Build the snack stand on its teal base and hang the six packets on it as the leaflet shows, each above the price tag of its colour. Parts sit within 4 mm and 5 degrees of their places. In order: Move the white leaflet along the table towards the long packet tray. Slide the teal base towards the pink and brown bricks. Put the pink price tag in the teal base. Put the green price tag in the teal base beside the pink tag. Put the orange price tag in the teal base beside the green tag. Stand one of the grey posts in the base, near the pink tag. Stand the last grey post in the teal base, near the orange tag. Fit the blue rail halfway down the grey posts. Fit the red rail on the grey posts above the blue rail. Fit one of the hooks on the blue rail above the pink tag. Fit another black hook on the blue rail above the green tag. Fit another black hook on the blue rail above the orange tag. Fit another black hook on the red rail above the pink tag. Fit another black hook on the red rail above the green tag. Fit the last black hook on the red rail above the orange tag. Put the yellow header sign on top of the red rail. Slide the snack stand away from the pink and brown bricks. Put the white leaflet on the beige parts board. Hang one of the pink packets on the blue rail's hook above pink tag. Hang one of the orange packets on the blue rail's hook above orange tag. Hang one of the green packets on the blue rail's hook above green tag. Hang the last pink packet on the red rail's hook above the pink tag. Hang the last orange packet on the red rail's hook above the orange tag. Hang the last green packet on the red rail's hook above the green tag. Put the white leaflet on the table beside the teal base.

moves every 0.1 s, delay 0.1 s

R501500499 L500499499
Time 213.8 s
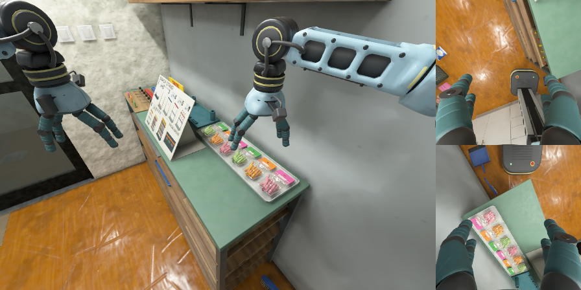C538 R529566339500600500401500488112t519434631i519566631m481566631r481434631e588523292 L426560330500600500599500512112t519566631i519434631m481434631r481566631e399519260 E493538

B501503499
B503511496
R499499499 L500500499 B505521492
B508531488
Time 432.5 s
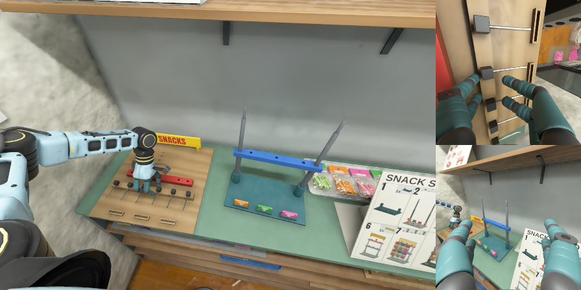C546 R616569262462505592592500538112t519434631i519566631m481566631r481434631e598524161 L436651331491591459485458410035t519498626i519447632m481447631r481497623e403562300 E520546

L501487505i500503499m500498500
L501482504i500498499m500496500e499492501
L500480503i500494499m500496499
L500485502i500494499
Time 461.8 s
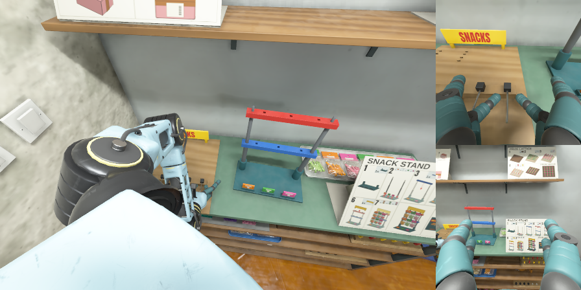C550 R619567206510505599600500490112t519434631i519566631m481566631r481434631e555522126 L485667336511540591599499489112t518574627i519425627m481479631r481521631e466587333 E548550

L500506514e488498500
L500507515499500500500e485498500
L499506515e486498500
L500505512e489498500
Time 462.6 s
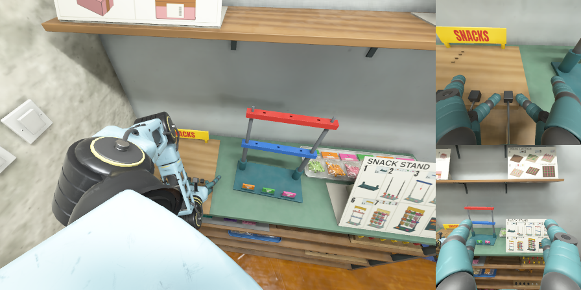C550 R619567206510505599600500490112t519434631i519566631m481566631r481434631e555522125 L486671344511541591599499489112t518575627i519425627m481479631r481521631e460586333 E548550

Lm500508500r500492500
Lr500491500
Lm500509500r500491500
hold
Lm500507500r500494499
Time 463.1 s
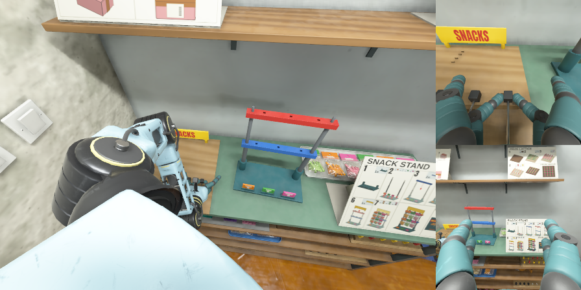C550 R619567206510505599600500490112t519434631i519566631m481566631r481434631e555522125 L486671344511541591599499489112t518575627i519425627m481485632r481514632e460586333 E548550

Lm500510499r500491498
Lm500511498r500488497
Lm500514496r500486495
Lm500514495r500485494
Lm500513495
hold
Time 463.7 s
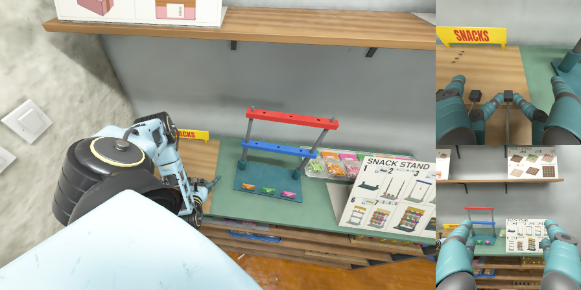C550 R619567206510505599600500490112t519434631i519566631m481566631r481434631e555522126 L486671344511541591599499489112t518575627i519425627m481486633r481514633e460586333 E548550

hold
L499494501e492497501
L499487501e485493502
L499481500e479490503
L501477500e477489502
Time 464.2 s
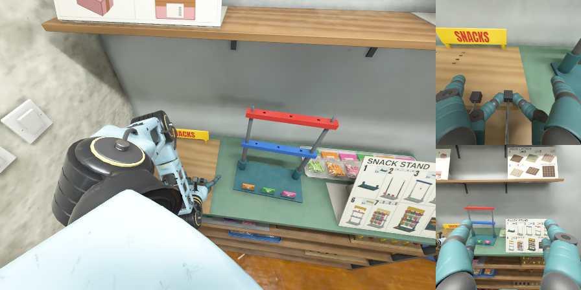C550 R619567206510505599600500490112t519434631i519566631m481566631r481434631e555522126 L485669344510541591599499489112t518575627i519425627m481486633r481513633e458585334 E548550

L509468500501501500500e479486503
L520460500
L538460500501502500500
L555465501
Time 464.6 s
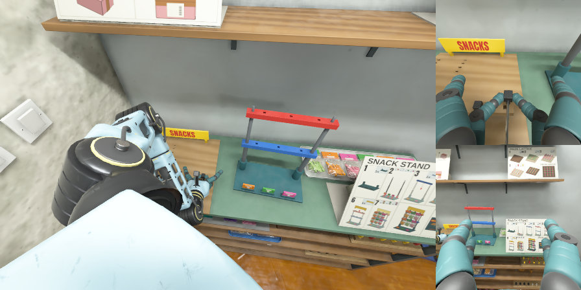C550 R619567206510505599600500490112t519434631i519566631m481566631r481434631e555522126 L489658344511541591599499489112t518575627i519425627m481486633r481513633e451579335 E548550

L565471500501502500500
L569473500501502500500
R500500500 L569473499500503500500
L568472500
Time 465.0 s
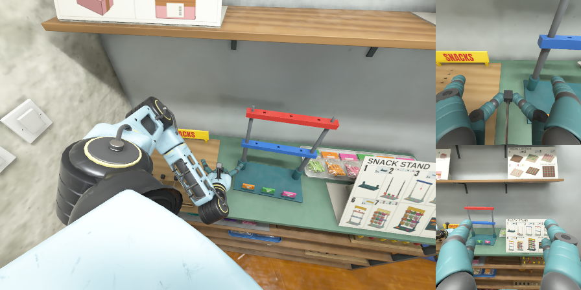C550 R619567206510505599600500490112t519434631i519566631m481566631r481434631e555522125 L510646344512541591599500487112t518575627i519425627m481486633r481513633e460579337 E548550

L567472499500503500500
L567473499
L568473499501503499500
L568472499
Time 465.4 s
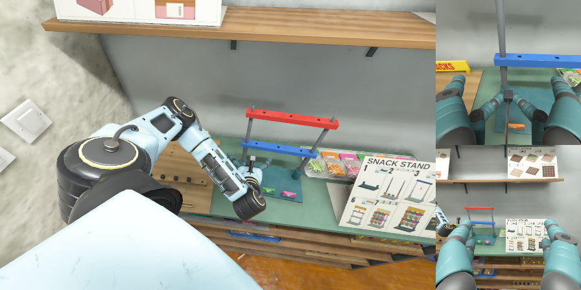C550 R619567206510505599600500490112t519434631i519566631m481566631r481434631e555522125 L535636344514541590599501484112t518575627i519425627m481486633r481513632e475579337 E548550

L568472499500503499500
L567473499
L565474500500503500500
L562476503500503500500
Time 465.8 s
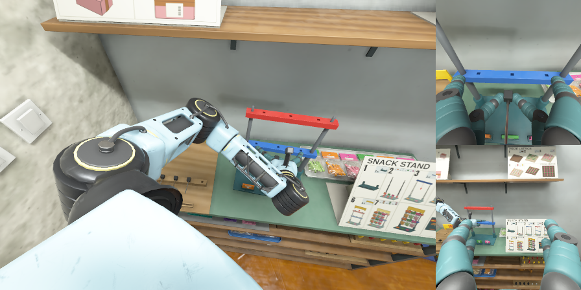C550 R619567206510505599600500490112t519434631i519566631m481566631r481434631e554522125 L560627344516540590598500482112t518575627i519425627m481486633r481513632e492577334 E548550

L550483512
L537491521500502499500
L522500527
L512503526
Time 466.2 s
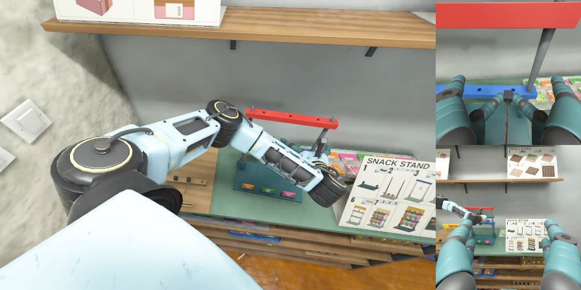C550 R619567206510505599600500490112t519434631i519566631m481566631r481434631e554522126 L580620348517540590598501481112t518575627i519425627m481486633r481513632e504574328 E548550

L504503518
L500502509
hold
L498500501
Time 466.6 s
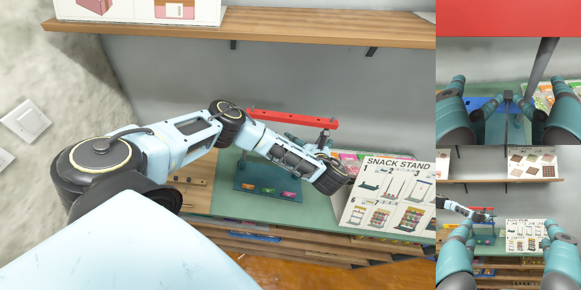C550 R619567205510505599600500490112t519434631i519566631m481566631r481434631e554522125 L584621355518540590598501480112t518575627i519425627m481486633r481513632e505574327 E548550

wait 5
L498499500
hold
hold
L497499500499498500500
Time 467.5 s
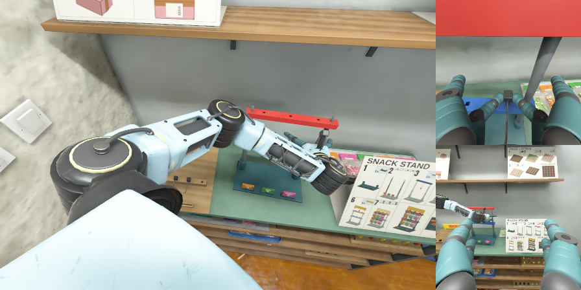C550 R619567205510505599600500490112t519434631i519566631m481566631r481434631e554522126 L584621355519540590598500479112t518575627i519425627m481486633r481513632e504574328 E548550

L497500500499496500500
L498500500499496500500
hold
L499501499
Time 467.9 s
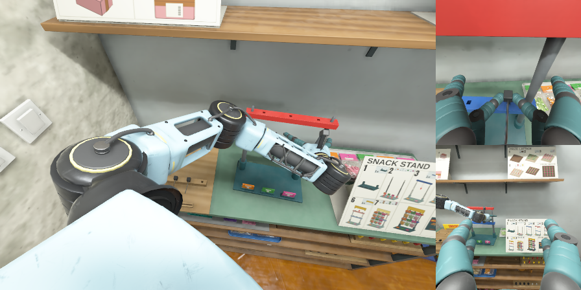C550 R619567205510505599600500490112t519434631i519566631m481566631r481434631e554522125 L583621355515541590599500483112t518575627i519425627m481486633r481513632e505574327 E548550

L498502500
L498504500
L498504500
hold
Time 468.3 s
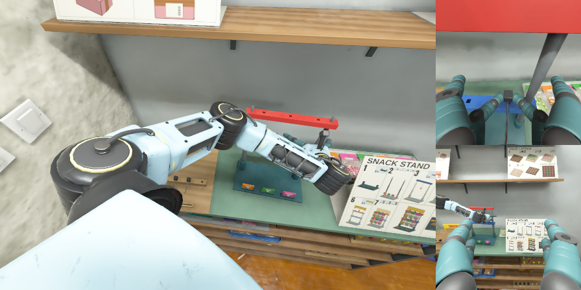C550 R619567205510505599600500490112t519434631i519566631m481566631r481434631e554522126 L583622355515541590599500484112t518575627i519425627m481486633r481513632e506574327 E548550

hold
hold
hold
hold
L498505500
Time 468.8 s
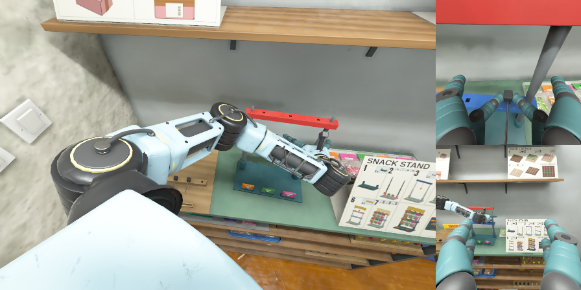C550 R619567205510505599600500490112t519434631i519566631m481566631r481434631e554522126 L583623355515541590599500484112t518575627i519425627m481486633r481513632e506575326 E548550

L498510500
L498511500
L499509500
L499505500
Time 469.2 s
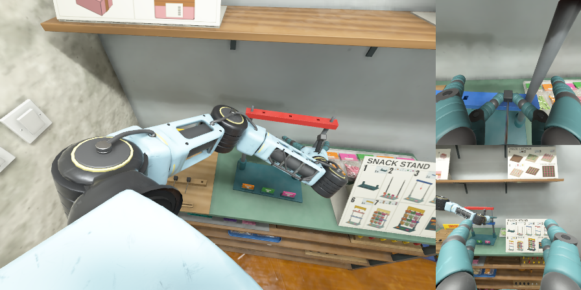C550 R619567205510505599600500490112t519434631i519566631m481566631r481434631e554522126 L583626355515541590599500484112t518575627i519425627m481486633r481513632e506576326 E548550

hold
hold
hold
Lm500491500r500509500
hold
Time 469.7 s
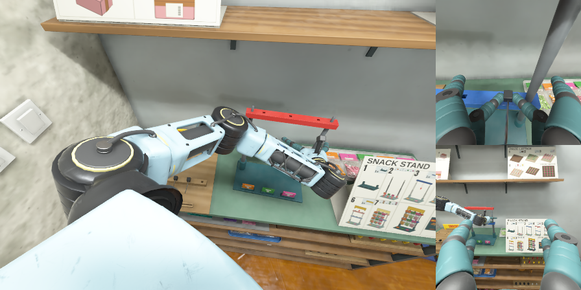C550 R619567205510505599600500490112t519434631i519566631m481566631r481434631e554522126 L583627355515541590599500483112t518575627i519425627m481486633r481513632e506577325 E548550

Lm500492499r500508499
Lm500494499r500506500
Lm500499499r500502500
Lm500501499r500500499
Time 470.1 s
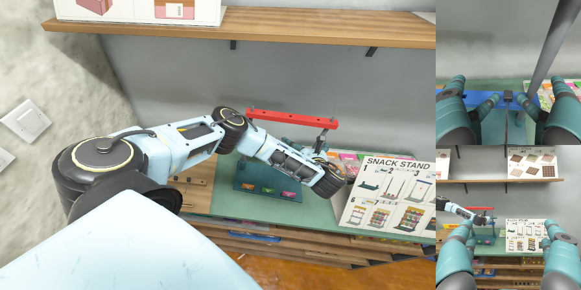C550 R619567205510505599600500490112t519434631i519566631m481566631r481434631e554522126 L583627355515541590599500483112t518575627i519425627m481477632r481522632e506577325 E548550

hold
hold
Lm500501499
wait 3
Le495513497
Le490523493
Le488529490
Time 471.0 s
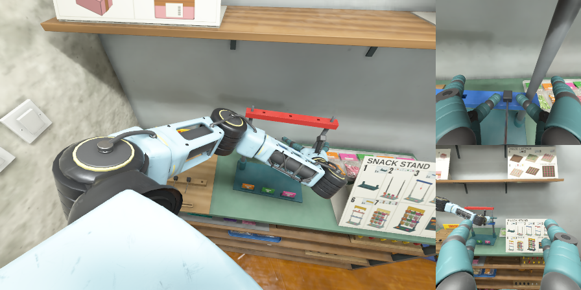C550 R619567205510505599600500490112t519434631i519566631m481566631r481434631e554522126 L583627355515541590599500483112t518575627i519425627m481479631r481521631e506577325 E548550

L497499499e490526489
L496496493e493515494
L495492484
L491486471
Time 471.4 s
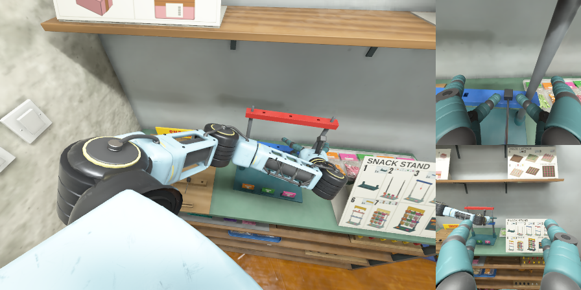C550 R619567205510505599600500490112t519434631i519566631m481566631r481434631e554522125 L583626353515542590599500484112t518575627i519425627m481479631r481521631e502586322 E548550

L484484463e499496504
L466485465501499500500e488495512
L447489473501498500500
L432497484500497500500
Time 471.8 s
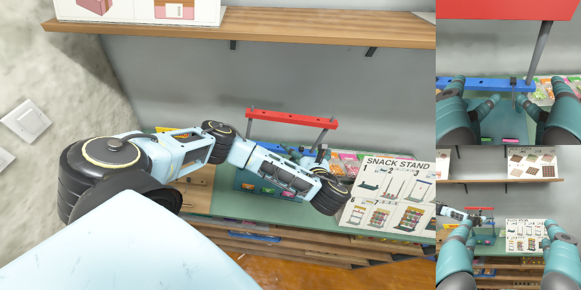C550 R619567206510505599600500490112t519434631i519566631m481566631r481434631e554522126 L575621341515541590599500483112t518575627i519425627m481479631r481521631e500586324 E548550

L425505493
L424514497500497500500e444511512
L426520498e440516504
L428526497e441513500
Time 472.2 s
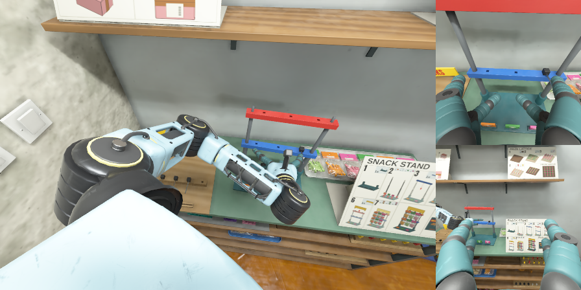C550 R619567206510505599600500490112t519434631i519566631m481566631r481434631e555522125 L550624337514541590599499485112t518575627i519425627m481479631r481521631e483587331 E548550

L429529497
L430531497501498500500
L430533497500498500500e449496496
L430534497500498501500
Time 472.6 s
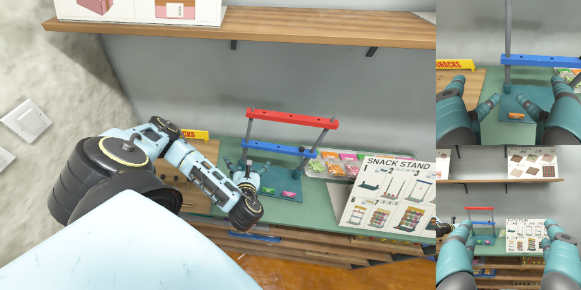C550 R619567206510505599600500490112t519434631i519566631m481566631r481434631e555522126 L525634336513541590599499486112t518575627i519425627m481479631r481521631e462590331 E548550

L430533497500498501500
L431533497
L431533497
L432533497500499500500
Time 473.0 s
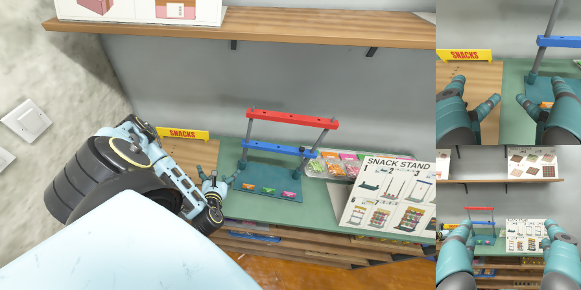C550 R619567206510505599600500490112t519434631i519566631m481566631r481434631e555522126 L500646335512541591599499487112t518575627i519425627m481479631r481521631e445586329 E548550

L432533498
L436533500500498500500
L444533503
L463531508
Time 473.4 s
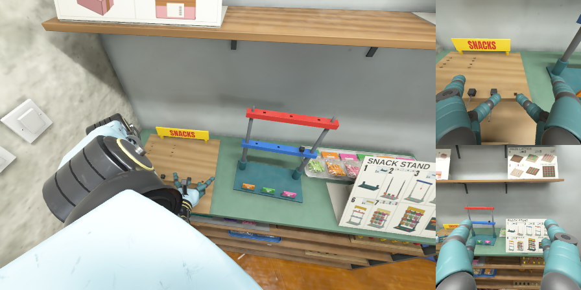C550 R619567206510505599600500490112t519434631i519566631m481566631r481434631e555522126 L477658335511540591599499488112t518575627i519425627m481479631r481521631e435583326 E548550

L481527512
L494517510
hold
hold
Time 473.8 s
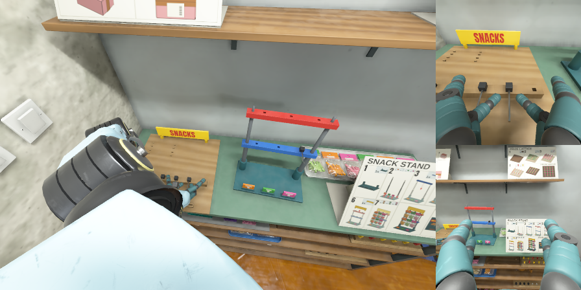C550 R619567206510505599600500490112t519434631i519566631m481566631r481434631e555522126 L469667338511540591599499489112t518575627i519425627m481479631r481521631e435585324 E548550

L500500500
hold
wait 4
L501500500
hold
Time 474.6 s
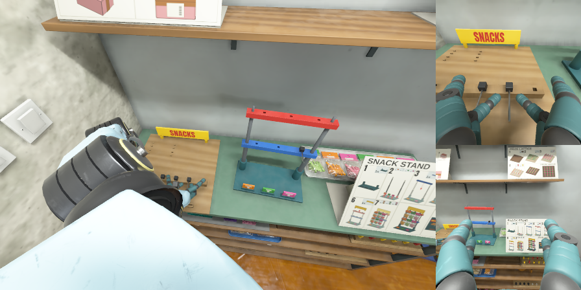C550 R619567206510505599600500490112t519434631i519566631m481566631r481434631e555522126 L469667338510541591599499489112t518575627i519425627m481479631r481521631e435585325 E548550

hold
hold
L501502505
L501505510
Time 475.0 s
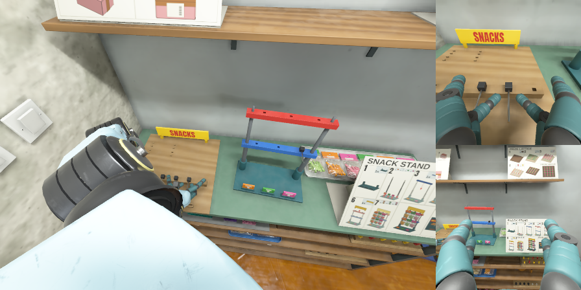C550 R619567206510505599600500490112t519434631i519566631m481566631r481434631e555522126 L470667338510541591599499489112t518575627i519425627m481479631r481521631e435585325 E548550

L502506514
L502507515
L502506515
L502505513499500501500
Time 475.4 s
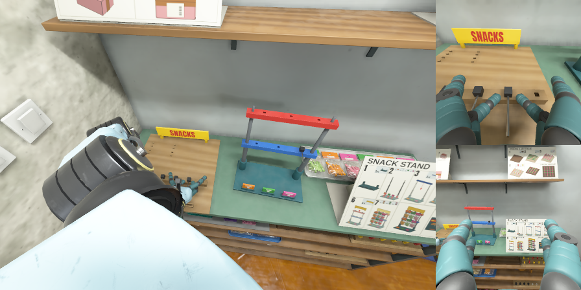C550 R619567206510505599600500490112t519434631i519566631m481566631r481434631e555522126 L471669343510540591599499489112t518575627i519425627m481479631r481521631e435585325 E548550

L501503508
hold
hold
hold
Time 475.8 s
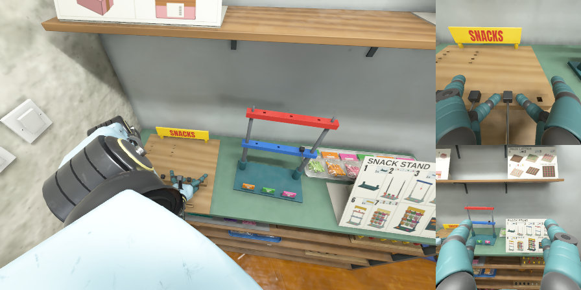C550 R619567206510505599600500490112t519434631i519566631m481566631r481434631e555522126 L471671346510541591599500489112t518575627i519425627m481479631r481521631e436584325 E548550

Lm500508500r500491500
Lr500492501
Lm500509500r500492500
Lr500495500
Lm500507500r500493499
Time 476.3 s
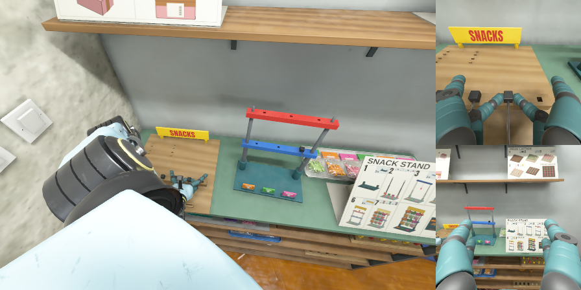C550 R619567206510505599600500490112t519434631i519566631m481566631r481434631e555522126 L471671346510541591599500489112t518575627i519425627m481485632r481515632e436584325 E548550

Lm500510499r500490498
Lm500511498r500488497
Lm500514496r500486496
Lm500514495r500485494
Lm500513495
hold
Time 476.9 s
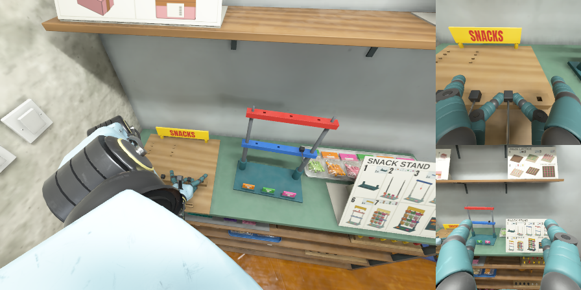C550 R619567206510505599600500490112t519434631i519566631m481566631r481434631e555522126 L471670346510541591599500489112t518575627i519425627m481486633r481514633e436584326 E548550

hold
L500494501
L500488501
L500482501
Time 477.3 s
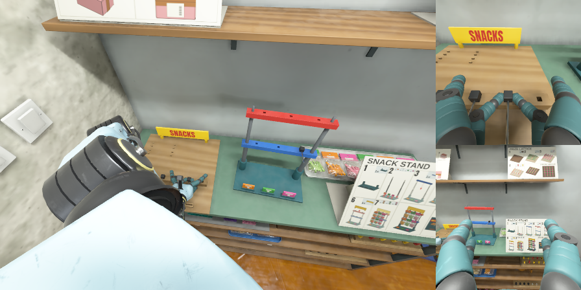C550 R619567206510505599600500490112t519434631i519566631m481566631r481434631e555522126 L471670346510541591599500489112t518575627i519425627m481486633r481513633e435584326 E548550

L501479500
L507470500
L516462501
L533460501501501500500
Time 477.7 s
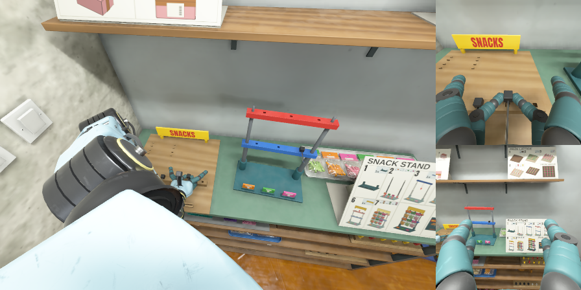C550 R619567206510505599600500490112t519434631i519566631m481566631r481434631e555522125 L472662346510542590599500489112t518575627i519425627m481486633r481513633e433578327 E548550

L549464502501502499500
L560469502
L565471503501502500500
L566472502501503500500e530514509
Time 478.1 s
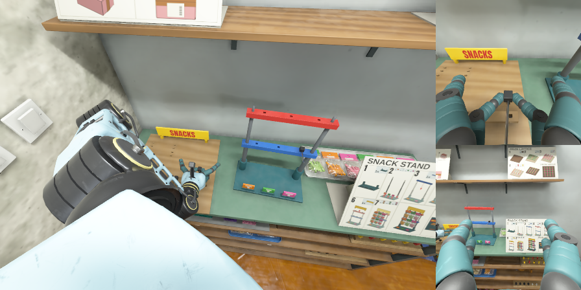C550 R619567206510505599600500490112t519434631i519566631m481566631r481434631e555522126 L487649346511541590599500488112t518575627i519425627m481486633r481513633e434576329 E548550

L566472502
L565472502500503499500
L565472501500503499500
L565472501
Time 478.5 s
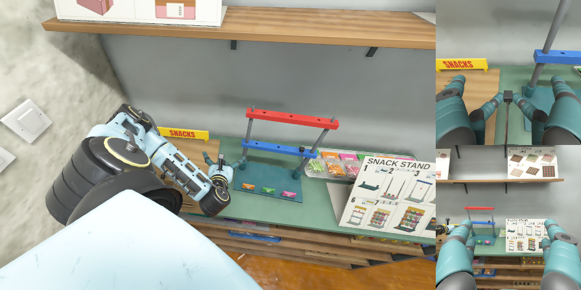C550 R619567206510505599600500490112t519434631i519566631m481566631r481434631e555522125 L511639347513541590599500485112t518575627i519425627m481486633r481513633e446581332 E548550

L565472501501503500500
L564472502
L564472502500503500500
L562473503
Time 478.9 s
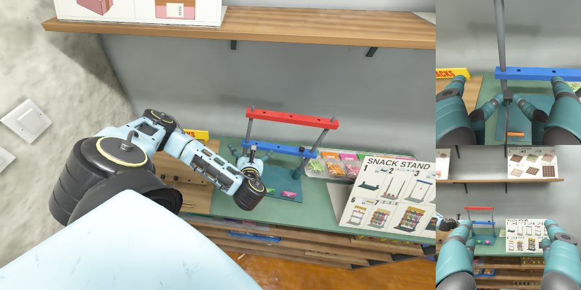C550 R619567206510505599600500490112t519434631i519566631m481566631r481434631e555522125 L535629348516540590598500483112t518575627i519425627m481486633r481513633e462586334 E548550

L558476506500503499500
L547484514
L533493521e523490502
L519500526e513486505
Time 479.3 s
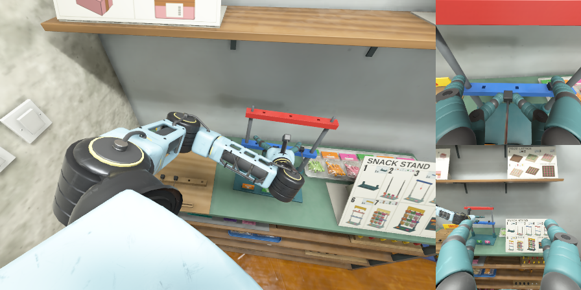C550 R619567206510505599600500490112t519434631i519566631m481566631r481434631e554522126 L557620351518540590598500481112t518575627i519425627m481486633r481513632e478586333 E548550

L510504525e506488505
L504504517
L500502508
hold
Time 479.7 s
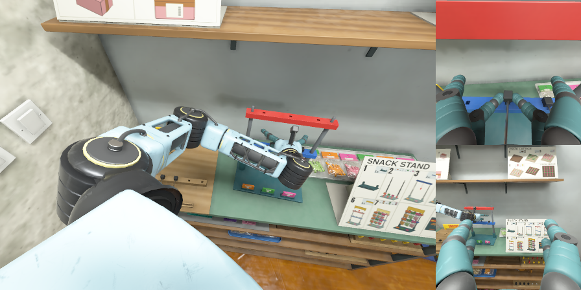C550 R619567205510505599600500490112t519434631i519566631m481566631r481434631e554522125 L563621359518540590598500480112t518575627i519425627m481486633r481513632e482582334 E548550

hold
hold
hold
hold
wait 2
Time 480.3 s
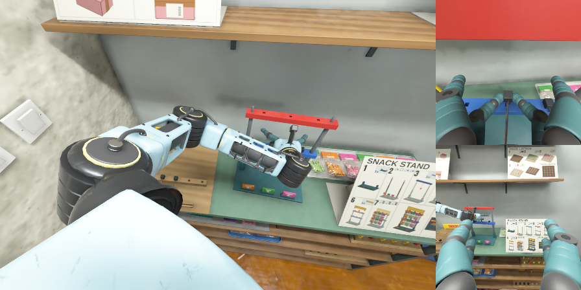C550 R619567205510505599600500490112t519434631i519566631m481566631r481434631e555522125 L563621360519540590598500480112t518575627i519425627m481486633r481513632e482582334 E548550

L497500500
hold
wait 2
L498500499500497501500
L498501498500495502500
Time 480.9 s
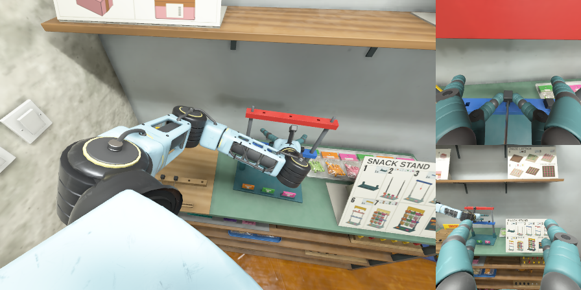C550 R619567205510505599600500490112t519434631i519566631m481566631r481434631e555522125 L563621360519540590598500480112t518575627i519425627m481486633r481513632e481582334 E548550

hold
hold
L498501500
L498503500
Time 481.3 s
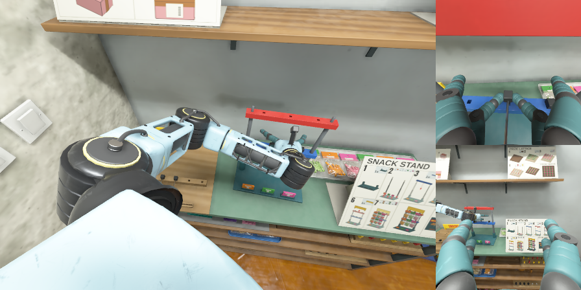C550 R619567205510505599600500490112t519434631i519566631m481566631r481434631e554522125 L562622359514541590599502484112t518575627i519425627m481486633r481513632e483583333 E548550

L498504501
L498504500
hold
hold
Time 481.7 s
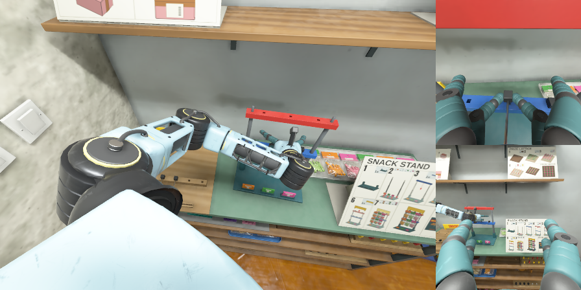C550 R619567205510505599600500490112t519434631i519566631m481566631r481434631e555522125 L562623359514541590599502484112t518575627i519425627m481486633r481513632e484583333 E548550

L499500500
hold
hold
hold
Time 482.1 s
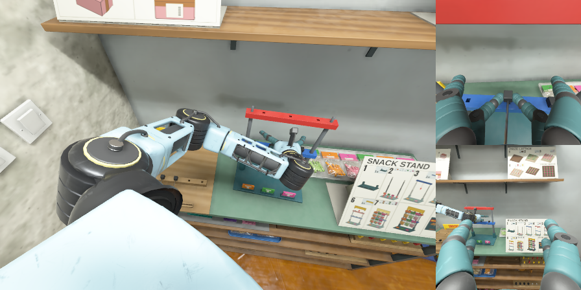C550 R619567205510505599600500490112t519434631i519566631m481566631r481434631e554522125 L562623359514541590599502484112t518575627i519425627m481486633r481513632e484583333 E548550

L498505500
L498510500
L498511500
L499509500
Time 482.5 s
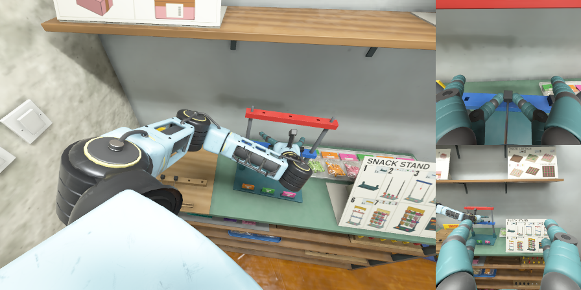C550 R619567205510505599600500490112t519434631i519566631m481566631r481434631e554522125 L562626359514541590599502484112t518575627i519425627m481486633r481513632e484584333 E548550

L499505500
hold
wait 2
Lm500491500r500509500
Lr500507499
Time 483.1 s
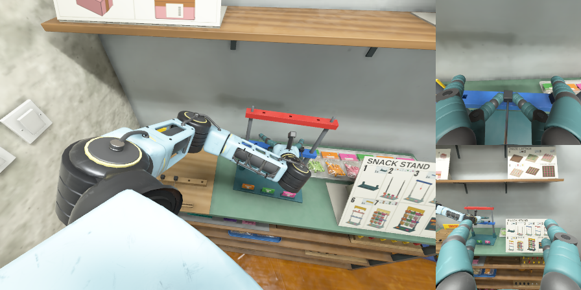C550 R619567205510505599600500490112t519434631i519566631m481566631r481434631e554522125 L562627359514541590599502484112t518575627i519425627m481486633r481513632e484585332 E548550

Lm500492499
Lm500494499r500507499
Lm500499499r500503500
Lm500501499
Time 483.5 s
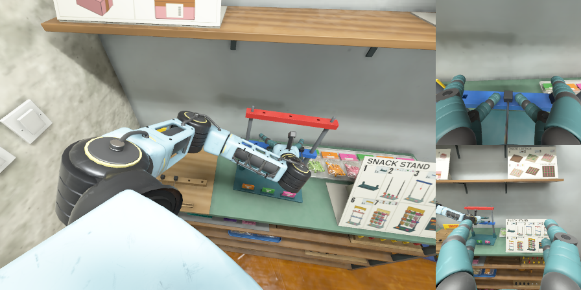C550 R619567205510505599600500490112t519434631i519566631m481566631r481434631e554522125 L562627359514541590599502484112t518575627i519425627m481478633r481520632e484585332 E548550

Lr500499500
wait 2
L497496492
L495491481
L490485468
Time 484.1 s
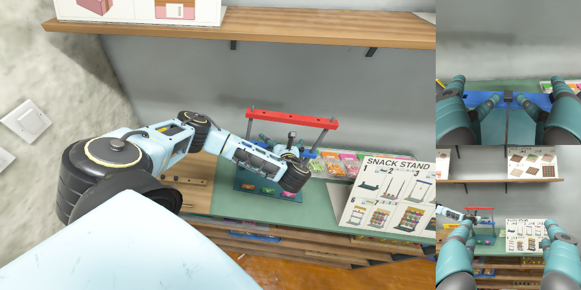C550 R619567205510505599600500490112t519434631i519566631m481566631r481434631e555522125 L562627359514541590599502484112t518575627i519425627m481478632r481521632e484585332 E548550

L481482459
L461485463500499500500
L441491473500498500500
L427501485
